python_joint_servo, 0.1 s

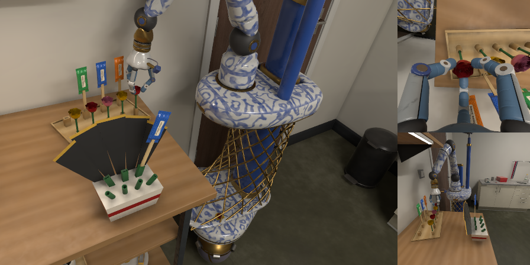R joints -5 21 -26 128 28 29 -30, 430 -95 125, 14 4 -99, 97 -22 13, 32, tips 0 -24 146, 20 11 146, -21 12 146. Torso joints 577. Base. Camera 778 870 762, -44 -65 -62, -87 47 12
arm.servo_j([-0.094, 0.359, -0.448, 2.231, 0.491, 0.514, -0.522])
arm.gripper.move(0.032)
arm.move_thumb(0.000, -0.024, 0.146)
arm.move_index(0.020, 0.011, 0.146)
arm.move_middle(-0.021, 0.012, 0.146)
torso.move(0.577)
base.move(0.000, 0.000, 0.000)

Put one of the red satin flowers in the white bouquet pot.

arm.servo_j([-0.096, 0.356, -0.450, 2.231, 0.489, 0.516, -0.520])
arm.gripper.move(0.017)
arm.move_thumb(0.000, -0.020, 0.145)
arm.move_index(0.014, 0.008, 0.143)
arm.move_middle(-0.015, 0.009, 0.144)
